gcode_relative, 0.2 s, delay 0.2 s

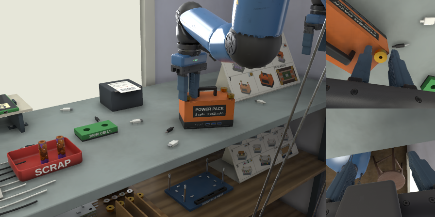R 351 -443 188, 0 0 -100, 0 -100 0, 94. L 420 92 106, 0 0 -100, -3 100 0, 31. Base. Camera -272 706 417, 75 -56 -36, -60 -80 0

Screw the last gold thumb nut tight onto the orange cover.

T2 G91 G1 X0.2 Y-0.1 Z-0.4 A0.0 B0.0 C0.3 S11.7
